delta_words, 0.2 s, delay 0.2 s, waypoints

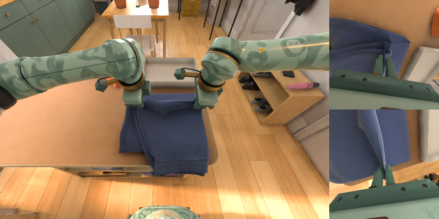R 114 364 302, -6 98 21, 3 -20 98, 9. L -86 363 307, 2 98 21, 3 -21 98, 9. Base. Head 0 53. Camera 462, 0 80 61, 100 0 0

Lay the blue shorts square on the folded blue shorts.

R away 1 tipaway 1 close 4 L right 0 tipaway 1 close 3 B510500500 E500500
